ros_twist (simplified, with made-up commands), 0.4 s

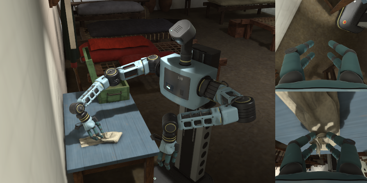R 522 -220 38, -39 29 -87, -60 -80 0, 25, tips 18 -21 131, 19 21 131, -19 21 131, -19 -21 131. L 454 277 151, 0 0 -100, -96 -29 0, 35, tips 19 26 131, 19 -26 131, -19 -26 131, -19 26 131. Base. Camera 1121 873 1013, -56 -68 -48, -77 64 0

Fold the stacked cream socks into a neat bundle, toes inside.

right_twist: {linear: {x: 0.049, y: -0.037, z: 0.067}, angular: {x: -0.28, y: -0.38, z: 0.00}}
right_gripper: {position: 0.039}
right_thumb: {thumb_x: 0.000, thumb_y: -0.015, thumb_z: 0.000}
right_index: {index_x: 0.000, index_y: 0.014, index_z: 0.000}
right_middle: {middle_x: 0.000, middle_y: 0.012, middle_z: 0.000}
right_ring: {ring_x: 0.000, ring_y: -0.015, ring_z: 0.000}
left_twist: {linear: {x: 0.000, y: 0.000, z: 0.000}, angular: {x: 0.00, y: 0.00, z: 0.00}}
left_gripper: {position: 0.035}
left_thumb: {thumb_x: 0.000, thumb_y: 0.000, thumb_z: 0.000}
left_index: {index_x: 0.000, index_y: 0.000, index_z: 0.000}
left_middle: {middle_x: 0.000, middle_y: 0.000, middle_z: 0.000}
left_ring: {ring_x: 0.000, ring_y: 0.000, ring_z: 0.000}
cmd_vel: {linear: {x: 0.000, y: 0.000}, angular: {z: 0.000}}
